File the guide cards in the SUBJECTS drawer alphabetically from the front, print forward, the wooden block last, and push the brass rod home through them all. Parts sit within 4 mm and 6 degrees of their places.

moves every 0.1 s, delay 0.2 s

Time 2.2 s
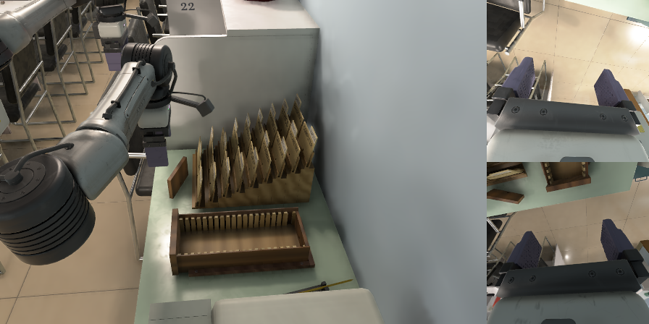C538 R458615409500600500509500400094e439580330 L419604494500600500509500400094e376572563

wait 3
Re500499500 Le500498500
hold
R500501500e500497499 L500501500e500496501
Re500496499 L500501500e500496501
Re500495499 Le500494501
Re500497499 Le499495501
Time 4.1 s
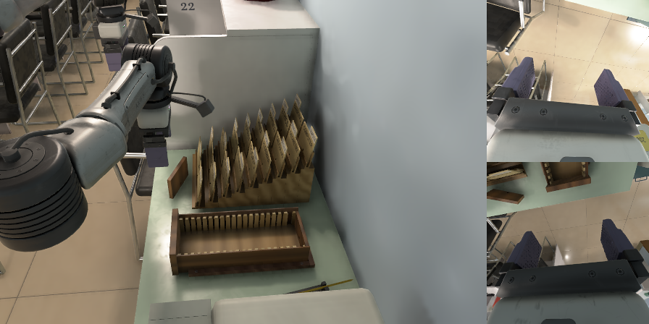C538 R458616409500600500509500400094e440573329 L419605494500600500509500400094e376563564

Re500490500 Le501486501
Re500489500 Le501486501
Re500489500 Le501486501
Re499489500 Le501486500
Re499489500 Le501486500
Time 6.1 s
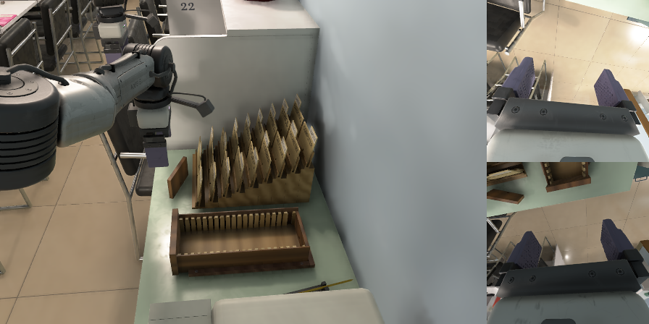C538 R458616409500600500509500400094e438553331 L419605494500600500509500400094e380536563

Re498490503 Le503488498
R500499500e498489503 Le503488498
Re498490503 Le504488497
Re498490503 Le504488497
Re498490503 Le504489497
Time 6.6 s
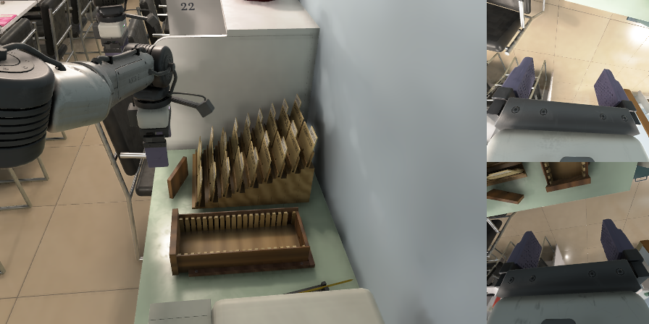C538 R458616409500600500509500400094e437547333 L419605494500600500509500400094e382530562

Re498492503 Le503490498
Re498493502 Le502492498
Re498494502 L499499499e502493498
Re498495502 Le502494498
Re499495502 Le502494499
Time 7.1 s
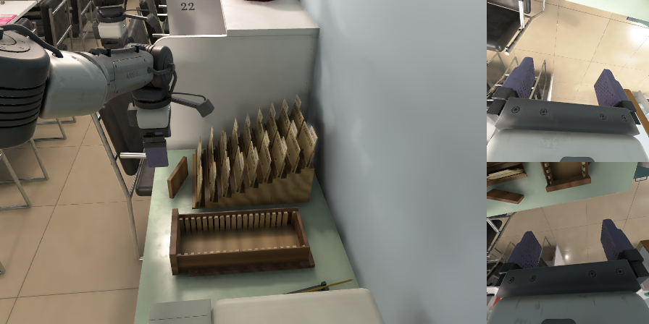C538 R458616409500600500509500400094e436543334 L419605494500600500509500400094e384524560

R500499500e499495501 Le501495499
Re499496501
hold
hold
Re500498500 Le500498500
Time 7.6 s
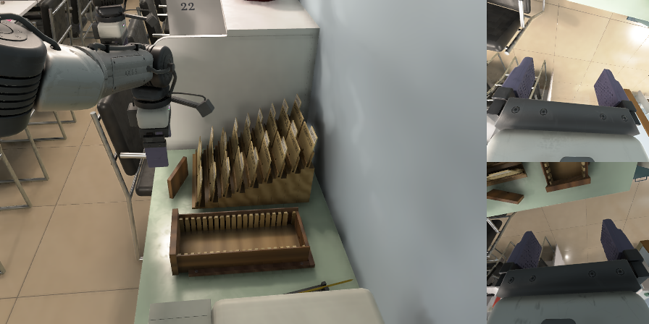C538 R458616408500600500509500400094e435540335 L419605494500600500509500400094e385522559

hold
hold
hold
L500499500
R500499500
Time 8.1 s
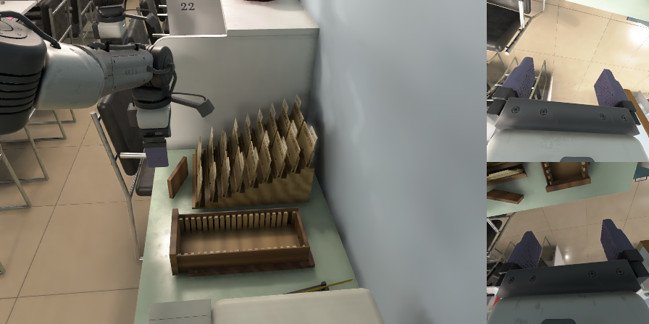C538 R458616408500600500509500400094e435540336 L419605494500600500509500400094e385521559

hold
Le495507501
Le489515502
Le487518502
Le487517502
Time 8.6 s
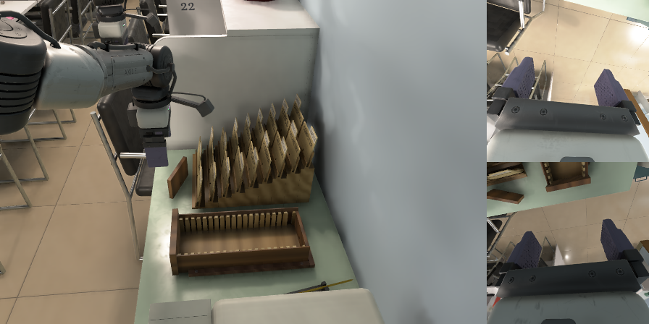C538 R458615408500600500509500400094e435540336 L419604494500600500509500400094e385522559

Le487518501
Le488518500
Le488518499
Le488518499
Le489517498
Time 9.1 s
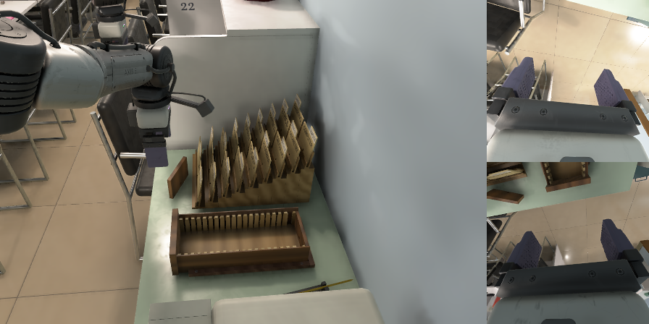C538 R458616408500600500509500400094e435540336 L419604494500600500509500400094e378532560

Le489517498
hold
hold
hold
hold
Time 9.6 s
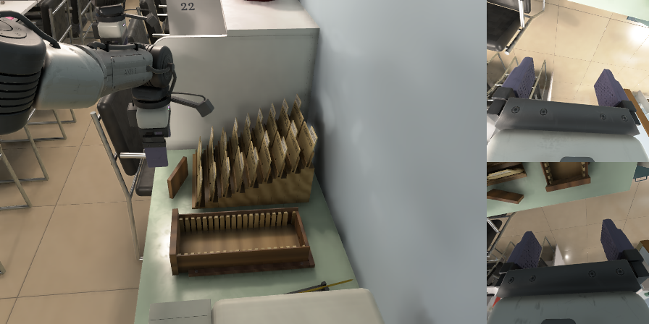C538 R458615408500600500509500400094e435540336 L419604494500600500509500400094e373540559

hold
B503500493
B508500480
B514500464
B520500451
B525501440
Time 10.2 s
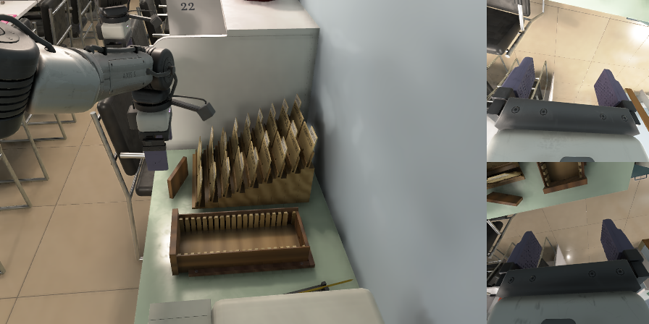C538 R460616404500600500505500400094e435540333 L424604491500600500505500400094e377540558

B528503432
B529504428
B529505427
B527507431
B524508437
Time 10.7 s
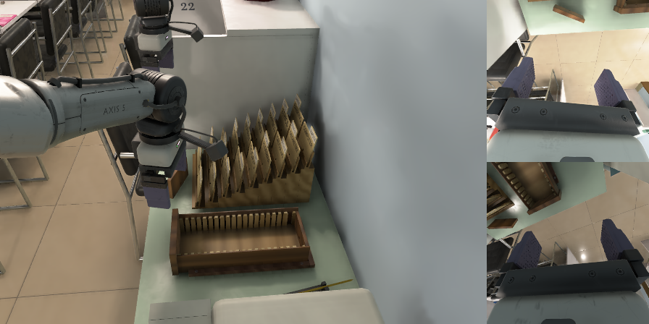C538 R467615377500600500481500402094e426540315 L453604470500600500481500402094e421540547

B520507447
B515506459
B509504474
B503502489
hold
